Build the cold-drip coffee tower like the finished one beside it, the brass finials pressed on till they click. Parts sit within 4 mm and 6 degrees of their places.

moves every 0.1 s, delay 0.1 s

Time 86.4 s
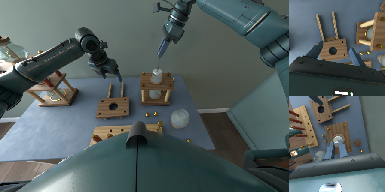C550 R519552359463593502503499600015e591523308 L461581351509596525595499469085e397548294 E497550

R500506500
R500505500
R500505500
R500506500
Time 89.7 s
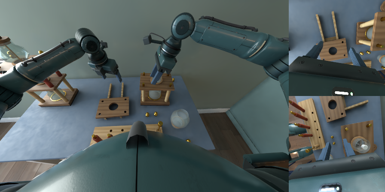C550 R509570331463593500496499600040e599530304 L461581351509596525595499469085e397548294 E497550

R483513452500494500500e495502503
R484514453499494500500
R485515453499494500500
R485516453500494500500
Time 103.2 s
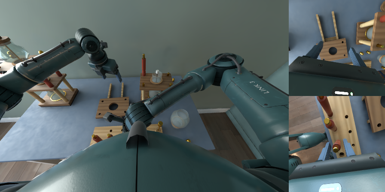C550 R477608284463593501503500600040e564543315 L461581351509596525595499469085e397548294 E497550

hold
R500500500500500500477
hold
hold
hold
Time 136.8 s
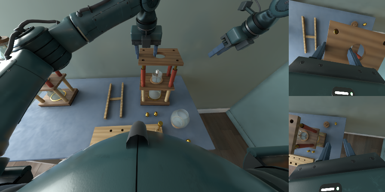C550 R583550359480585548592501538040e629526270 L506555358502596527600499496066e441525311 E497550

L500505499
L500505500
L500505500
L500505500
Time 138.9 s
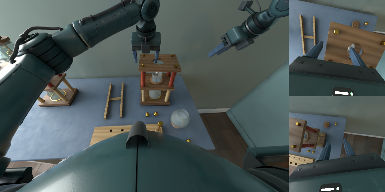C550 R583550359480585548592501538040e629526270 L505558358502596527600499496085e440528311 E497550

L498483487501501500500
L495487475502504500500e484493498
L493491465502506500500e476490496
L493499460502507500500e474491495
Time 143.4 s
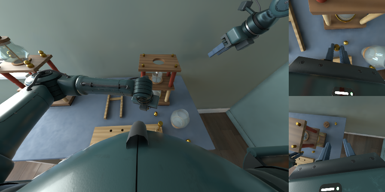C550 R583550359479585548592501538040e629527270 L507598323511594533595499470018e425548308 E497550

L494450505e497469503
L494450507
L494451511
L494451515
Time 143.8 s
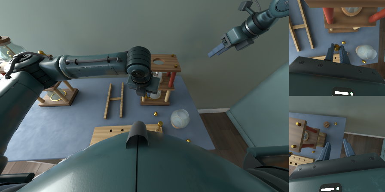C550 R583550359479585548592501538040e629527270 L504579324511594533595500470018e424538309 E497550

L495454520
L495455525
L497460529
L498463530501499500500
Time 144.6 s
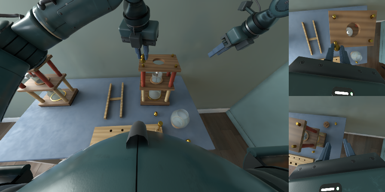C550 R583550359480585548592500538040e629527270 L502545345510594533596500471018e428521309 E497550

L500507503
L500509501
L500508500
L500505500
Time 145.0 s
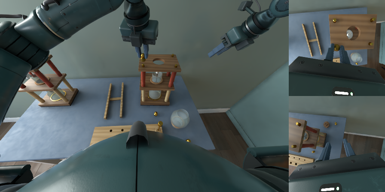C550 R583550359479585548592500538040e629527270 L502548346511594534596500471018e428523309 E497550

L500502500
hold
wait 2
L500501500500500500490
L500503500
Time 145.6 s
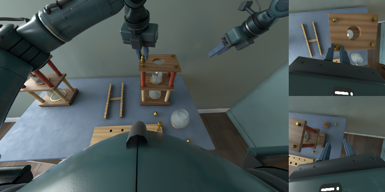C550 R583550359479585548592501538040e629527270 L502549346511594534596500471018e428524309 E497550

L500505500
L500506500
L500506500e496500499
L499506500
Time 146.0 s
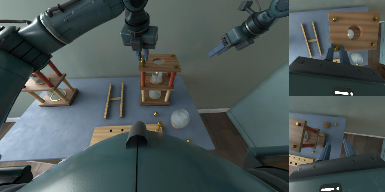C550 R583550359479585548592501538040e629527270 L502551346511594534596500471018e428525309 E497550

L500505500
L500506500
L500505500
L500504500
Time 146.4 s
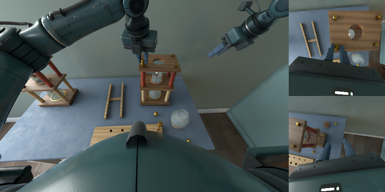C550 R583550359479585548592501538040e629527270 L502554346511594534596500471018e427526309 E497550

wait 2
L500502500
L500504500
L500506500
L500509500
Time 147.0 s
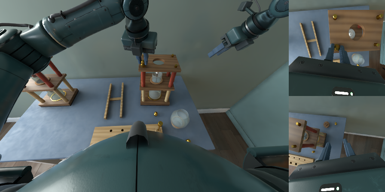C550 R583550359479585548592500538040e629527270 L502554346511593534596500471018e426526309 E497550

L500511500
L500514500
L500516500
L500518500
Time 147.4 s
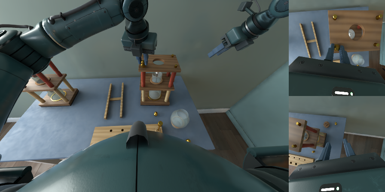C550 R583550359479585549592500538040e629527270 L502555347511593536596500471018e426527309 E497550

L500519501
L500521501
L500501501499500500500
L500501501498500501500
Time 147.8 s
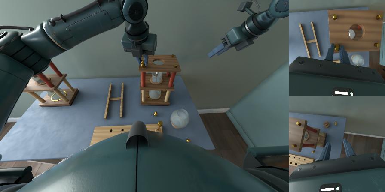C549 R583550359480585549592500538040e629527270 L502555347512592536596499471018e426527310 E497550

hold
hold
hold
hold
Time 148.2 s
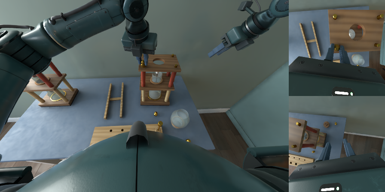C550 R583550359479585548592500538040e629527270 L502555346511593535596500471018e426527309 E497550

L500501500498500500518
R500501500 L500500500
L500499500
L500496500
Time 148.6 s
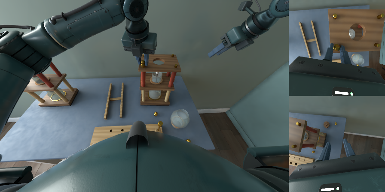C550 R583550359479585548592501538040e629527270 L502555346511594533596499471031e427527309 E497550

L500487499
L500479499500501501500
L503480495500502501500
L507487489500505500500
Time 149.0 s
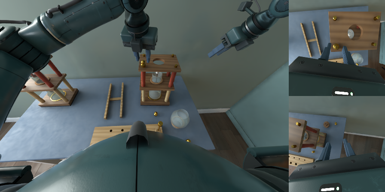C550 R583550359480585548592500538040e629527270 L502550346511594533596500470036e428524309 E497550

L513498479500510500500
L519508471500514500500
L523519470500516500500
L523529473500517500500
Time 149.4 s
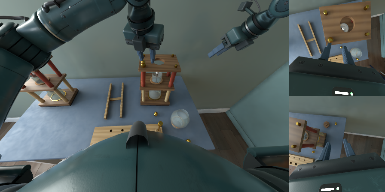C550 R583550359479585548592501538040e629527270 L508549336516594532589500455036e430525310 E497550

L521540477500518500500e501520502
L517546482499516500500
L514550487499513500500
L511552490500510499500
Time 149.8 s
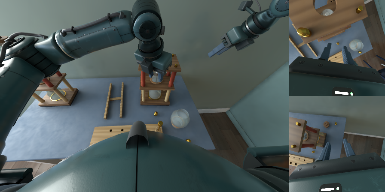C550 R583550359480585548592501538040e629526270 L516564328522594527577500436036e431531310 E497550

L508553493500507499500
L505553495500505500500
L504554496500503500500
L503553497
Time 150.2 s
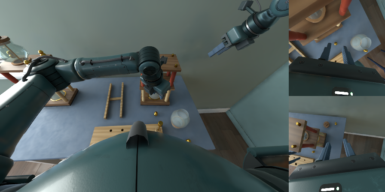C550 R583550359480585548592500538040e629526270 L520587324525594524569500428036e431545310 E497550

L502551498e501524494
L501547498e501521494
L500537499e501517495
L500527500
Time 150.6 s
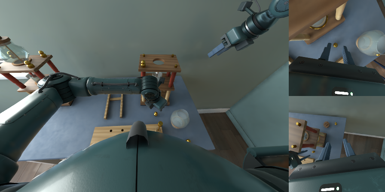C550 R583550359479585548592500538040e629527270 L521612323526594523568499427036e432558307 E497550

L500516500
L500508500
L500503500
hold
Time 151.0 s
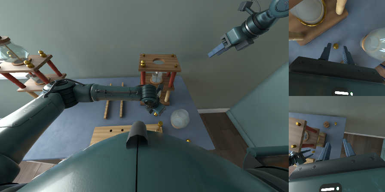C550 R583550359480585548592501538040e629527270 L521618323526594524569499427036e432561306 E497550

hold
hold
L500511500
L500520500
L500517500
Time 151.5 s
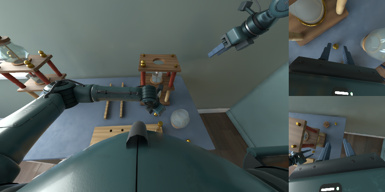C550 R583550359479585548592500538040e629527270 L521621323526594524569499427036e432563305 E497550

L500509500
L499504500
hold
hold
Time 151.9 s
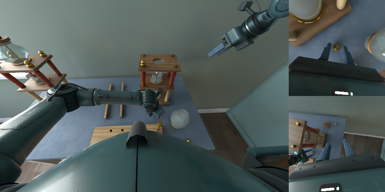C550 R583550359479585548592500538040e629527270 L521625323526594524569499427036e432564305 E497550

hold
L500500500500500500477
hold
hold
hold
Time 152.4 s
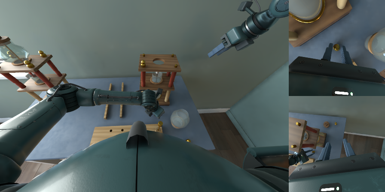C550 R583550359479585548592500538040e629527270 L521625323526594524568499427019e432564304 E497550

hold
hold
L500494500
L500485500
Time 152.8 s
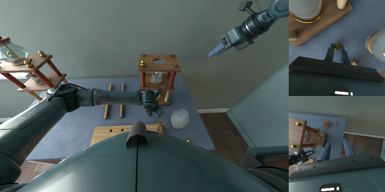C550 R583550359479585548592501538040e629527270 L521624323526594524568499427018e432564305 E497550

L500474500
L500465500
L500458501e499475508
L499452501e500472508
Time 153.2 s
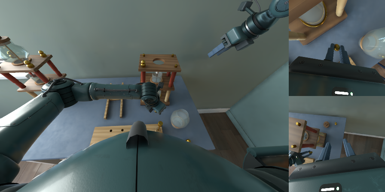C550 R583550359479585548592501538040e629527270 L521610323526594524568500427018e431557307 E497550

L498449501
L497448502500498500500
L496449504500497500500
L495450505500497500500
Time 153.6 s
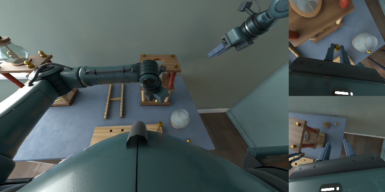C550 R583551359479585548592500538040e629527270 L520590324525594524570500428018e431548309 E497550

L494449506500496500500
L494450508500495500500e501470502
L493451511500494500500
L492452515500493500500
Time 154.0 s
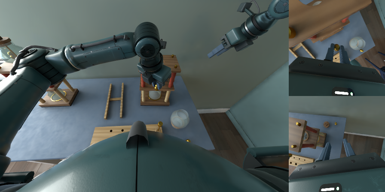C550 R583551359480585548592500538040e629527270 L516567328523594526575500434018e431534310 E497550

L490454520500491500500
L489457525500490500500
L488462532500488500500
L487470539501486500500
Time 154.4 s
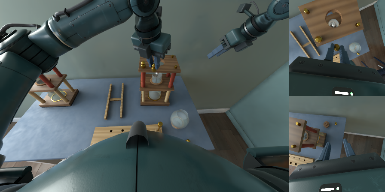C550 R583551359480585548592500538040e629527269 L512547338519594529584499446018e432524310 E497550

L486480545501486500500
L486488548501486500500
L486497548501487500500
L487506545501490500500
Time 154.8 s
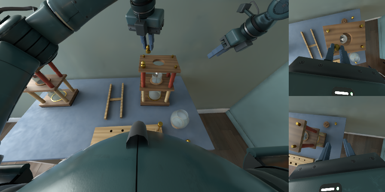C550 R583551359480585548592500538040e629527269 L506541358513594533593499464018e437520310 E497550

L489511536501493500500e510501501
L493515524e504502500
L497514513501499500500e501506501
L499512505e500506502
